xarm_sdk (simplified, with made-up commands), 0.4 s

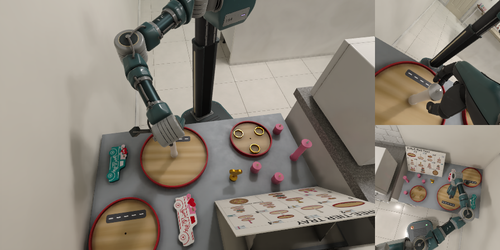R 397 -477 929, 0 1 -100, -88 48 0, 44, tips 15 17 125, 24 76 126, 6 76 125, -10 40 66, -22 39 60. Base. Camera 791 -610 1579, -51 27 -81, 50 87 -3
arm.set_servo_cartesian([396.7, -477.0, 929.1, -180.0, 0.5, -118.6])
arm.set_gripper_position(389)
arm.move_thumb(15.3, 17.4, 124.6)
arm.move_index(24.0, 76.2, 125.6)
arm.move_middle(6.3, 76.4, 125.2)
arm.move_ring(-10.0, 40.2, 66.0)
arm.move_little(-21.7, 38.9, 59.6)
base.move(0.0, 0.0, 0.0)

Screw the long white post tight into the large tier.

arm.set_servo_cartesian([394.6, -474.7, 928.9, -179.9, 0.0, -118.6])
arm.move_thumb(15.5, 17.3, 124.6)
arm.move_ring(-10.0, 40.3, 66.1)
arm.move_little(-21.5, 38.9, 59.6)
base.move(0.0, 0.1, 0.0)
